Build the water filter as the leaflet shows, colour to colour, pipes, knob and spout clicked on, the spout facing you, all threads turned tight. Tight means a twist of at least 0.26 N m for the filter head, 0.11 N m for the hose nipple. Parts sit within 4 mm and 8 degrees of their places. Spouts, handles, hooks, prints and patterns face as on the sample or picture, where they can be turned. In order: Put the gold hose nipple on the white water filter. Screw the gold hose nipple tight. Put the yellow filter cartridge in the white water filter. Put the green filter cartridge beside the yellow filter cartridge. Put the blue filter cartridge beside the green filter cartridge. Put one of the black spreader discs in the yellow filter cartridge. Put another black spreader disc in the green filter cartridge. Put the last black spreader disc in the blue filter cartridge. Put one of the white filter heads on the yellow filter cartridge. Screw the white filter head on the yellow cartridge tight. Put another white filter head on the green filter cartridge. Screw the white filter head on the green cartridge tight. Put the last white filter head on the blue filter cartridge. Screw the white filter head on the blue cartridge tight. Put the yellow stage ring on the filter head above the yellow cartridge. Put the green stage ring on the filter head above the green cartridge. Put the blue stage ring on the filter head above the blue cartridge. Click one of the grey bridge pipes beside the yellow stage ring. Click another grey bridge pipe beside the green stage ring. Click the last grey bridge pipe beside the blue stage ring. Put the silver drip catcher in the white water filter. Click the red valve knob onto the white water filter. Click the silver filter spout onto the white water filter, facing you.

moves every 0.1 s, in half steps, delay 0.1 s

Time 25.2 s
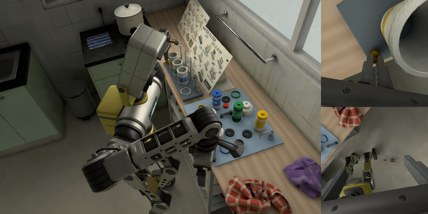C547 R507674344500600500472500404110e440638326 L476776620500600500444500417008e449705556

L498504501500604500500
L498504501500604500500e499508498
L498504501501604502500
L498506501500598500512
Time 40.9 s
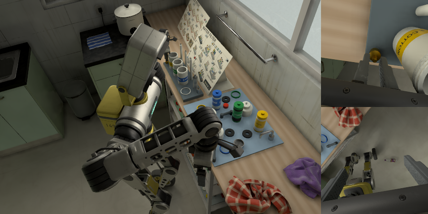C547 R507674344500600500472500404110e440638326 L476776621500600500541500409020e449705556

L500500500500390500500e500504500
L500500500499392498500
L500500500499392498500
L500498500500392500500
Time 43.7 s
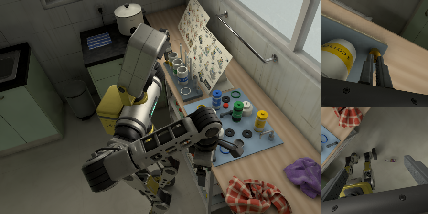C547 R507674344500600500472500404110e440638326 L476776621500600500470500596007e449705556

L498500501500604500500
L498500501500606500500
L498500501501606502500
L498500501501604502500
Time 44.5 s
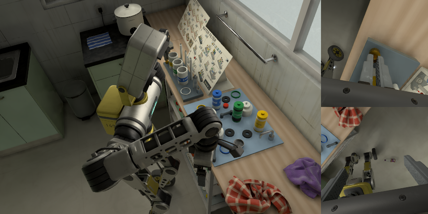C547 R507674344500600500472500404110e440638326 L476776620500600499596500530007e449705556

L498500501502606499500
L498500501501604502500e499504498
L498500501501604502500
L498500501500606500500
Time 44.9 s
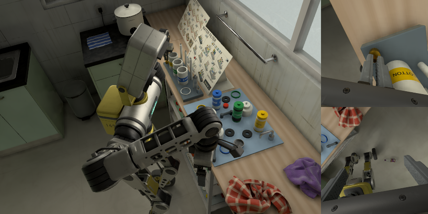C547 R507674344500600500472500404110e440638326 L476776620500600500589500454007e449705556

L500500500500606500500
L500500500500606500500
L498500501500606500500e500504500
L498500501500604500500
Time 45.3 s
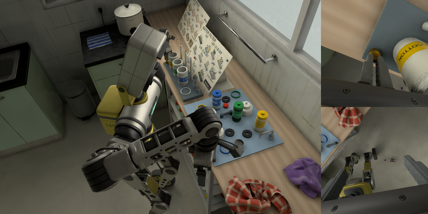C547 R507674344500600500472500404110e440638326 L476776620500600500529500404007e449705556

L500500500500604500500
L500500500500598500531
L500500500500562500500
L500500500500524500500
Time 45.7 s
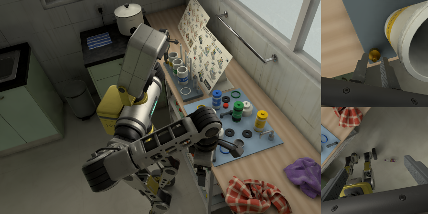C547 R507674344500600500472500404110e440638326 L476776621500600500468500405038e449705556

hold
hold
L501512502
L501522502
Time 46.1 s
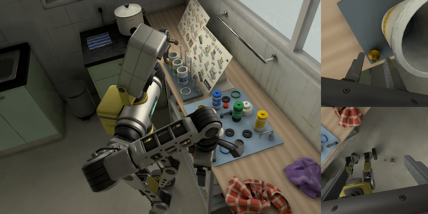C547 R507674344500600500472500404110e440638326 L476777621500600500463500407038e450705556

L502526499
L502526499
L500516500
hold
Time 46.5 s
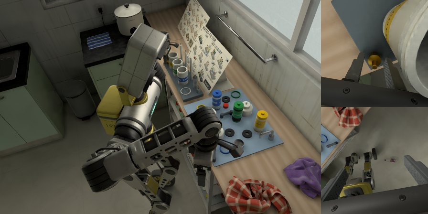C547 R507674344500600500472500404110e440638326 L476782621500600500463500407038e452708556

hold
L500500500502500499462
hold
hold
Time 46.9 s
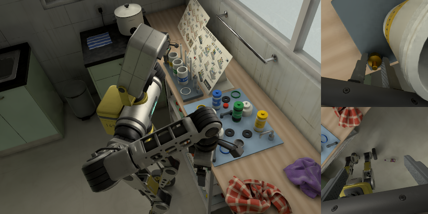C547 R507674344500600500472500404110e440638326 L476782621500600500463500407024e451708556

hold
L500500500500512500500
L500500500500536500500
L500500500501552502500
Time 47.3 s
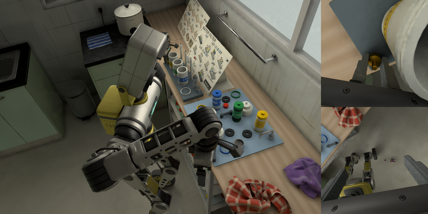C547 R507674344500600500472500404110e440638326 L476782621500600500452500412024e451708556

L500500500501558502500e500506500
L500500500500558500500
L500500500500558500500
L500500500500558500500
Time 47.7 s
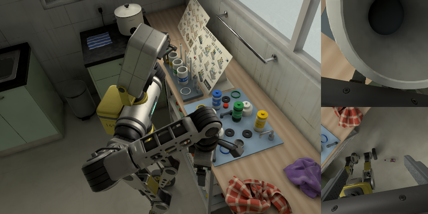C547 R507674344500600500472500404110e440638326 L476782621500600500424500435024e451708556

L500500500500560500500
L500500500500548500500
L500500500500526500500
hold
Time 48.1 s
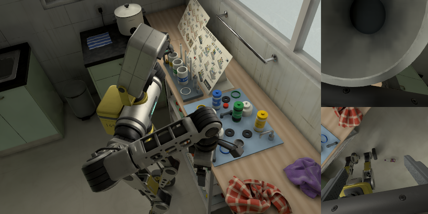C547 R507674344500600500472500404110e440638326 L476782621500600500406500467024e451708556

hold
L500500500500502500514
hold
hold
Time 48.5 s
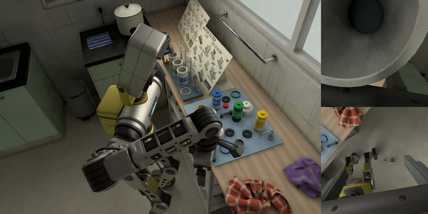C547 R507674344500600500472500404110e440638326 L476782621500600500405500468038e451708556

hold
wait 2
L500488500
L500472500
L499448498
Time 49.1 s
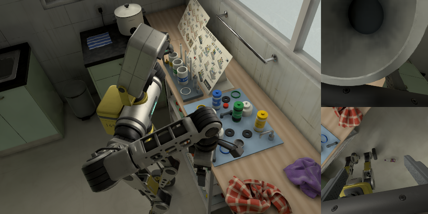C547 R507674344500600500472500404110e440638326 L476780621500600500405500468038e450706556

L501428497e474466499
L503408494e471458498
L507396489e475452501
L514396480500498500500e476452498
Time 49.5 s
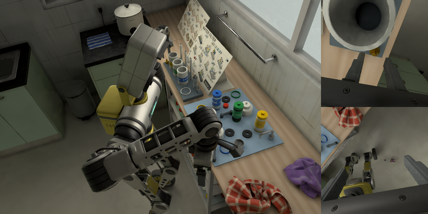C547 R507674344500600500472500404110e440638326 L477763620500600500405500468038e444697556

Re499498498 L523400471500496500500e478456494
L530408460500494500500
L540418449498494501500
L548436438498494501500
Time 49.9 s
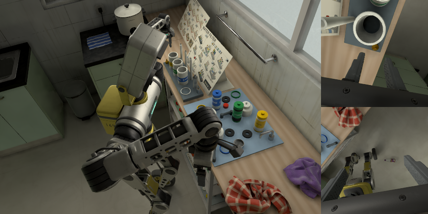C547 R507674344500600500472500404110e440638326 L482742613500600501406500465038e439688554

L554456430499492498500
L558474421499490498500e491494496
L564488415498492501500e496502498
L569498412500492500500e506504503
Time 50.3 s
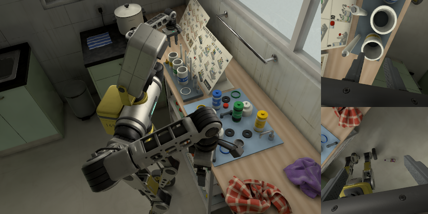C547 R507674344500600500472500404110e440638326 L494734597500600500409500460038e437686553

L569500412499490498500
L568500410497490499500
L568500410497490499500
L568502410499490498500e537506513
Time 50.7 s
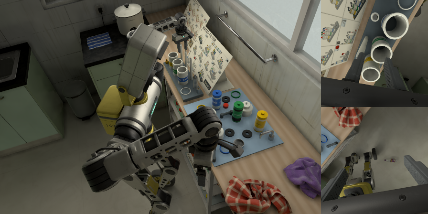C547 R507674344500600500472500404110e440638326 L507733580500600501411500454038e440685554

L568502413500490500500
L568504413500490500500
L568506410497490499500
L568506410497490499500
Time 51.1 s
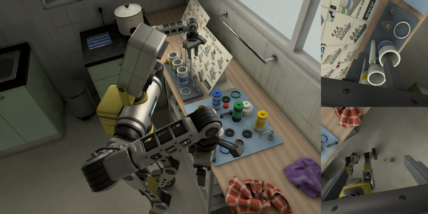C547 R507674344500600500472500404110e440638326 L523734558500600501415500447038e454685557

L567508411500490500500
L567508411500492500500e585518504
L568508413499492498500
L568508413499490498500
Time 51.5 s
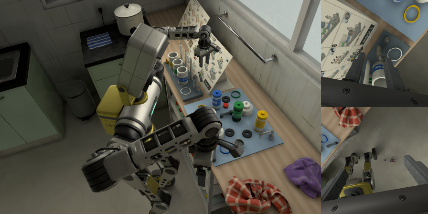C547 R507674344500600500472500404110e440638326 L538736538500600500419500442038e472688558

L567508411500490500500
L568510410500490500500
L569512412499490498500
L566514414499490498500
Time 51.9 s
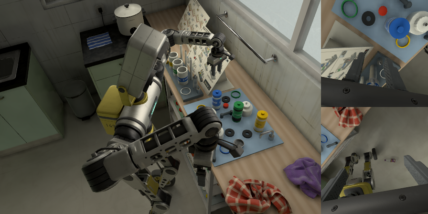C547 R507674344500600500472500404110e440638326 L551737521500600500423500436038e488691555

L565514412500490500500
L567516411500492500500
L568516413499492498534e582512442
L566516414499490498500
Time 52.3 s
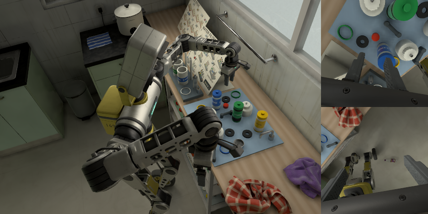C547 R507674344500600500472500404110e440639327 L567741499499600500428500431038e513697541

L568516413499490498500
L567518411500492500500
L567518411500492500500
L567516411499490498500
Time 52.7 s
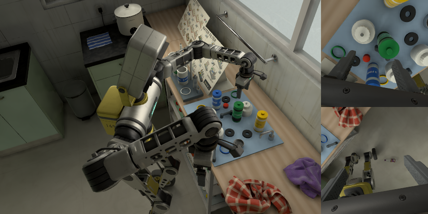C547 R507674344500600500472500404110e440639327 L582745480499600500433500426072e528699523

L566516414501490497500
L560514424501492497500
L551512436499494498500
L536508454499496498500
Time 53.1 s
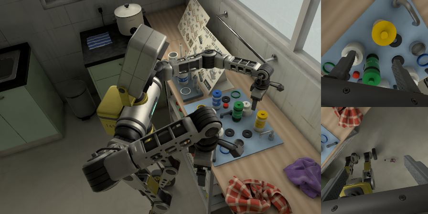C547 R507674344500600500472500404110e440639327 L593748464500600500438500421072e536699507

L524506473
L512502489
L503500498500500500500
L500500500
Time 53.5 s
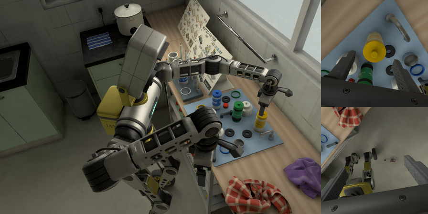C547 R507674344500600500472500404110e440639327 L599749457500600500440500420072e539699496

hold
L500502500
L500512500
L500522500
L500540500
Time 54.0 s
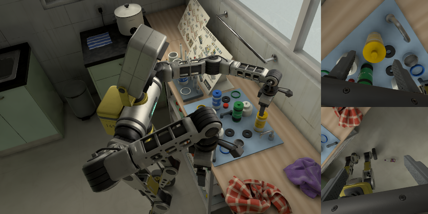C547 R507674344500600500472500404110e440639327 L599750457500600500440500420072e539699496

L500550500
L501544502
L501530502
L500514500
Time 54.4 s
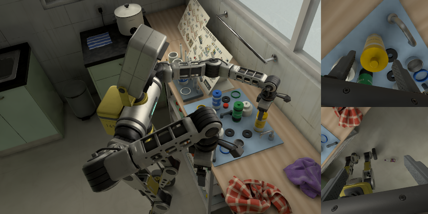C547 R507674344500600500472500404110e440639327 L599760457500600500440500420072e538704495

hold
hold
L498500501500500500473
hold
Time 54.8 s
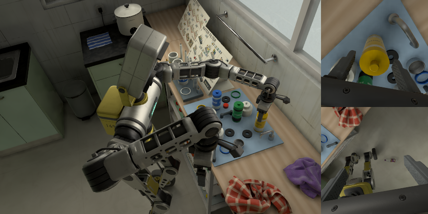C547 R507674344500600500472500404110e440639327 L599761457500600500440500420072e538704495

L500500500
hold
hold
hold
L500486500
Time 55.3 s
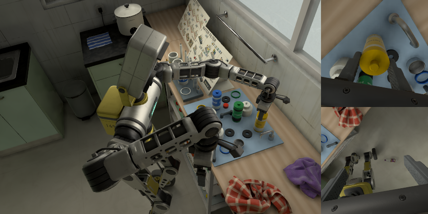C547 R507674344500600500472500404110e440639327 L599761457500600500440500420051e538704495

L498470501
L491446505
L484424509
L474408515
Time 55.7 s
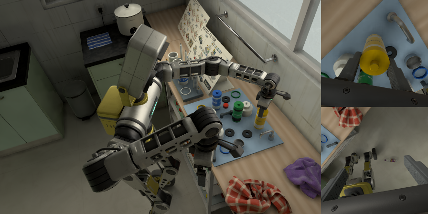C547 R507674344500600500472500404110e440639327 L597750458500600500440500420051e538699499

L467400519
L461402525
L452408530
L440424537e476458562
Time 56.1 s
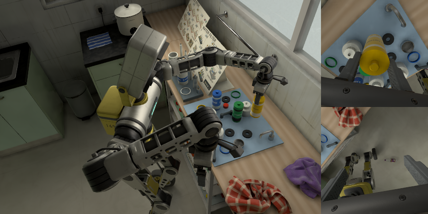C547 R507674344500600500472500404110e440639327 L590731462500600500440500420051e536693506

L430442543e463454576
L419466551e455476583
L410486556e448498585
L406496561
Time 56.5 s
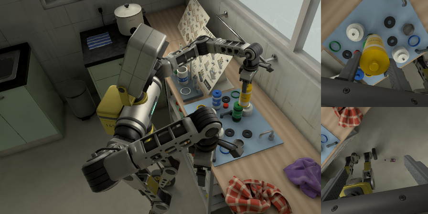C547 R507674344500600500472500404110e440638326 L574721472501600500440501420051e529686521

L406500565
L409500566
L410502568
L412502571
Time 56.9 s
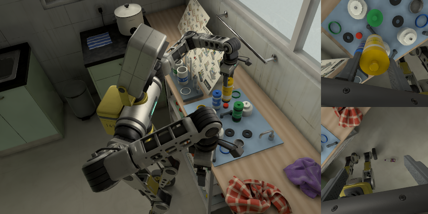C547 R507674344500600500472500404110e440638326 L552720488501600500440501420051e511688543

L414502575
L417502577
L419502581
L424500585
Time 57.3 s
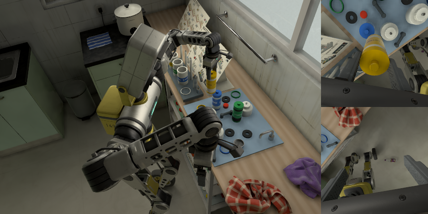C547 R507674344500600500472500404110e440638326 L534721505500600500440500420051e488691555

L428502587
L432502590e371504516
Re499496498 L434502591e367486500
L439504595e367468489
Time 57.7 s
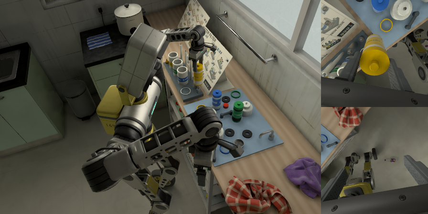C547 R507674344500600500472500404110e440638326 L519721525500600500439500420051e460691559

L443502597e376458477
L448500599e393446467
L452500601e416454465
L454500605e441484474
